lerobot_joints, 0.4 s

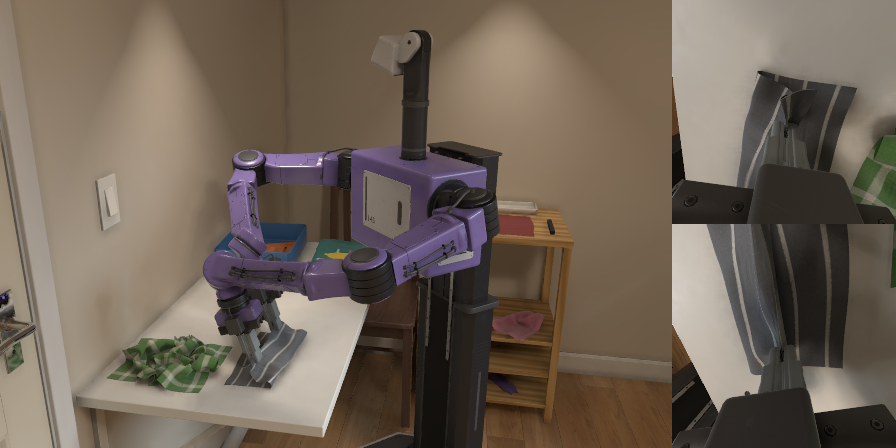R joints 93 39 67 109 -56 -75 37, 398 -77 826, -21 20 -96, 71 -63 -30, 2. L joints 76 10 91 68 40 124 -116, 503 40 827, -23 19 -95, 71 -64 -30, 2. Torso joints 726. Base. Camera 953 1180 1526, -48 -82 -31, -86 50 0
{"right_j1.pos": 93.1, "right_j2.pos": 38.6, "right_j3.pos": 67.5, "right_j4.pos": 109.4, "right_j5.pos": -56.3, "right_j6.pos": -74.9, "right_j7.pos": 36.9, "right_grip.pos": 2, "left_j1.pos": 75.8, "left_j2.pos": 10.0, "left_j3.pos": 90.9, "left_j4.pos": 67.9, "left_j5.pos": 39.7, "left_j6.pos": 124.0, "left_j7.pos": -116.4, "left_grip.pos": 2, "t1.pos": 726.3, "forward.pos": 0.0, "left.pos": 0.0, "turn_left.pos": 0.0}

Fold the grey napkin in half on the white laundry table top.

{"right_j1.pos": 93.1, "right_j2.pos": 38.9, "right_j3.pos": 67.5, "right_j4.pos": 109.2, "right_j5.pos": -55.2, "right_j6.pos": -75.4, "right_j7.pos": 36.3, "right_grip.pos": 4, "left_j1.pos": 76.3, "left_j2.pos": 9.3, "left_j3.pos": 90.3, "left_j4.pos": 66.9, "left_j5.pos": 39.7, "left_j6.pos": 124.6, "left_j7.pos": -117.0, "left_grip.pos": 4, "t1.pos": 726.3, "forward.pos": 0.1, "left.pos": 0.0, "turn_left.pos": 0.0}
